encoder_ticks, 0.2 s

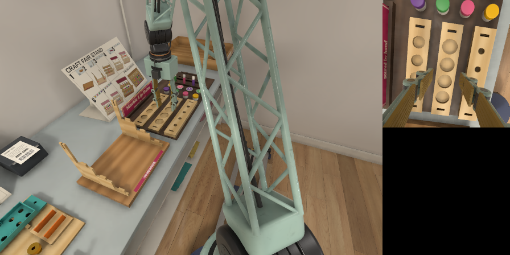R joints 17 34 108 0 38 43, 722 -207 873, 0 0 -100, -87 -50 0, 70. Torso joints 10. Base. Head -38 44. Camera 44 160 1443, 57 -44 -70, -61 -79 0
2238,2431,3280,2048,2481,2542,70,10,0,0,2048,1617,2549

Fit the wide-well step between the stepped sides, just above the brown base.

2237,2447,3287,2048,2458,2543,70,10,0,0,2048,1617,2549
